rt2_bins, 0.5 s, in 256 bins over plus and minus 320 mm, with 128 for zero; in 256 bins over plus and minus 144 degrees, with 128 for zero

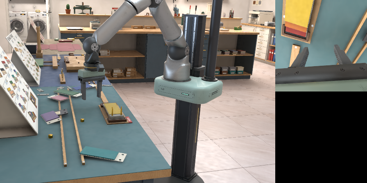R 580 -122 54, 1 -1 -100, 96 -26 1, 65. Camera 1545 837 471, -78 -57 -28, -60 80 4

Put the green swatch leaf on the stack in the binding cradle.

0 112 74 126 128 128 142 103
